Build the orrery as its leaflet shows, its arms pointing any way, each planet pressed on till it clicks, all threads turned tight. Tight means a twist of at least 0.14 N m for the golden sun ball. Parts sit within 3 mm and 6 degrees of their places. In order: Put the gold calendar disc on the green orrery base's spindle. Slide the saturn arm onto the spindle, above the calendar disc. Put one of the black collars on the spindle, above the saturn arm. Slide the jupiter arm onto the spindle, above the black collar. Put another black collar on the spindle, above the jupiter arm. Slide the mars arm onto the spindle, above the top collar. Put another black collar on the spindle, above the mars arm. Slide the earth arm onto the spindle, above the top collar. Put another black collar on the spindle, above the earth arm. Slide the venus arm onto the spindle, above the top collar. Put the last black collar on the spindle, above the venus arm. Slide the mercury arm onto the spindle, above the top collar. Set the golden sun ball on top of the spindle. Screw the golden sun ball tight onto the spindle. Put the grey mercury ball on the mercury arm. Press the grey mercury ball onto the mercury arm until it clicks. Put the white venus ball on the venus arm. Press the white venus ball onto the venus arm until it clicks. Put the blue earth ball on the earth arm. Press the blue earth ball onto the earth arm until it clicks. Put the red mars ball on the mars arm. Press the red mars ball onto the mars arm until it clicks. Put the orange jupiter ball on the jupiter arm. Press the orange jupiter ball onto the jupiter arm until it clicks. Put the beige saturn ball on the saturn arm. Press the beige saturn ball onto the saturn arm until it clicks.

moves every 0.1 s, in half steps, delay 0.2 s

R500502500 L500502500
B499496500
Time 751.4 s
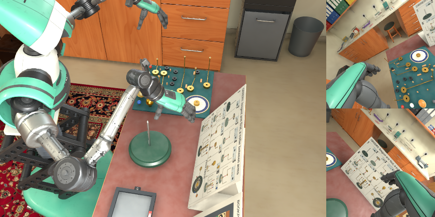C548 R502706425500600500600500507096t515488623i521606624m504606625r487607622l472604602e431701365 L480705554499600500400499493096t515512623i521394624m504394625r488393622l472396602e401704598

B496486500
B493474499
B490466499
B490466499
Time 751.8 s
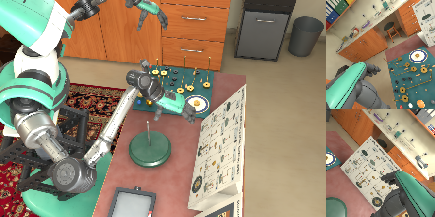C548 R501706420500600499600500507096t515488623i521606624m504606625r487607622l472604602e429701359 L479705549499600499400499493096t515512623i521394624m504394625r488393622l472396602e400704592

B492473499
B496485500
hold
hold
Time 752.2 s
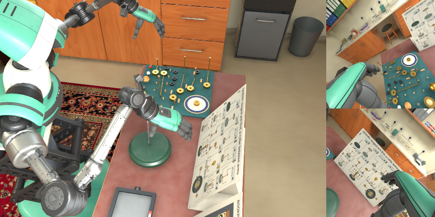C548 R498707405501600501600499507096t515488623i521606624m504606625r487607622l472604602e426701347 L476704535499600501400499493096t515512623i521394624m504394625r488393622l472396602e398704580

hold
hold
hold
Lm500503500
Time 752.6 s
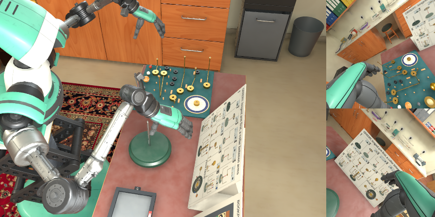C548 R498706407500600500600500507096t515488623i521606624m504606625r487607622l472604602e427701347 L476705537499600500400499493096t515512623i521394624m504394625r488393622l472396602e398704580

Li498500500m500520498r500513502l500503502
Li496500500m500547483r500546492l502524507
Li495500500m502556459r502561468l506556494
Lm502540454r503551450l507562465
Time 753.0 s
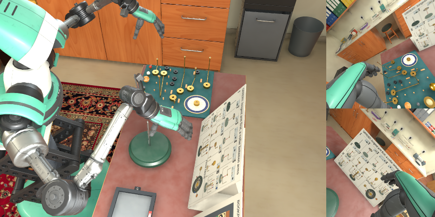C548 R498706407500600500600500507096t515488623i521606624m504606625r487607622l472604602e427701347 L476705537499600500400499493092t515512623i519394624m504416622r487410623l472402606e398704580

Li498500500m502516466r502522454l505538452
Lr501505474l501510466
Lr500500491l500498487
Lt500499500i500501500r500500497l500500495
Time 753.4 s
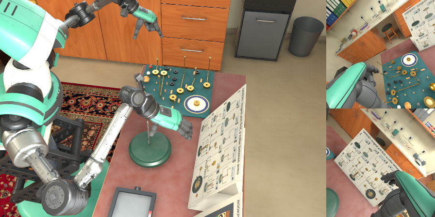C548 R498706407501600500600500507096t515488623i521606624m504606625r487607622l472604602e427701347 L476705536499600500400499493072t515512623i516395624m506456575r490460569l478461564e398704580

R487502494506502502500 L508506494498500499500t500494501i500507501
R470504483515502504500 L520510485496500499500t500488501i500511501
R452508470526504506500 L534532474491502498500t500486501i499514499
R438512462532506508500 L547558461488504498500t500487496i500514492
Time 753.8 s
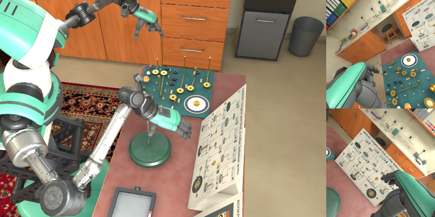C548 R495707406499600505600501506096t515488623i521606624m504606625r487607622l472604602e423701344 L479706535500600498400499493062t515506624i516402625m506456575r490460566l478461560e399705579

R431516458535506511500 L556574458487502500500t500488489i500514484
R429518460535506511500 L557578459486502499500t500488483i501511485
R429524460535506511500 L557580459486502499500t501491486i501508490
R428528461535506511500 L556580458487502497500t500495492i500503497
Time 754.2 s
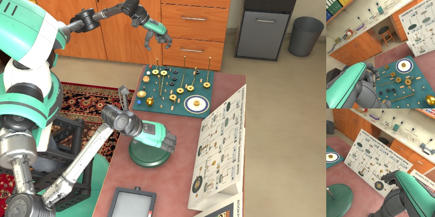C548 R481709398494596529600506503096t515488623i521606624m504606625r487607622l472604602e400696332 L490719526500599489400499495035t516489615i516421611m506456575r490460566l478461560e405712575

R428532461538506511500e356404505 L556578458487504497500t500496497i500502499
R429538460538508511500 L557578459486504499500t499498500i500503499
R434542458536508509500 L558580458486502499500t500499500i500501500
R434546458536508509500 L558580458487502497500t500499500
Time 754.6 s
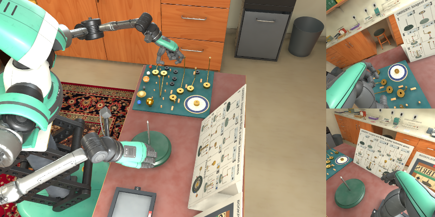C548 R466716391488584553599513501096t515488623i521606624m504606625r487607622l472604602e369677331 L502736517500598479400499498027t516482607i516425607m506456575r490460566l478461560e410720568

R432550460536508509500 L558580458487502497500
R432554462534506510500e429530519 L557578459486502499500
R434558464531504510500e435558516 L554578459487502500500
R438560465531504510500e436590517 L555578462488502498500
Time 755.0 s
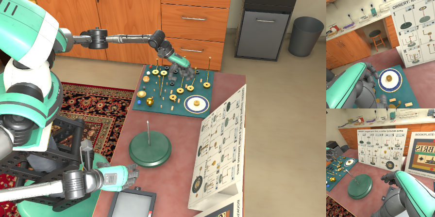C548 R451725383487567573598519500096t515488623i521606624m504606625r487607622l472604602e351677336 L514752508499595469400499500026t516482607i516425608m506456575r490460566l478461560e416728559

R446554471526504509500e447598521 L546570473491500498500
R457546480521504507500e458592525 L530558489
R473530488512502505500e478558518 L514536499
Re495522506 L504518501500500497500
